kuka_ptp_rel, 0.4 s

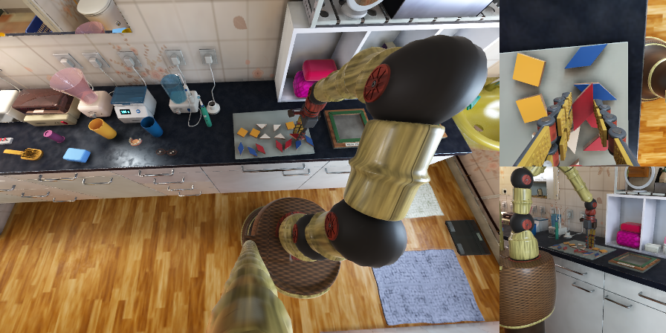R joints 2 4 36 101 1 39 79, 515 -13 70, 0 1 -100, -99 -13 0, 31. Torso joints 247. Camera 32 197 812, 36 3 -93, 9 -100 0

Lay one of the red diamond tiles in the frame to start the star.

PTP_REL {A1 9.40, A2 5.99, A3 -2.05, A4 -7.08, A5 0.23, A6 3.36, A7 -21.33}
GRIP(27.6)
